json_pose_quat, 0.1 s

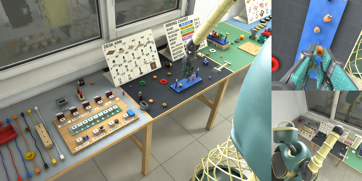R 637 85 99, 0 0 -100, -94 -34 0, 12. Base. Camera -407 772 1017, 72 -22 -66, -29 -96 0
{"arm": {"position": [0.637, 0.085, 0.099], "rotation": [0.001, 0.817, -0.576, 0.002], "gripper": 0.012}, "base": [0.000, 0.000, 0.000]}

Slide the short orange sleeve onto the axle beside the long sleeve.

{"arm": {"position": [0.637, 0.085, 0.073], "gripper": 0.010}}
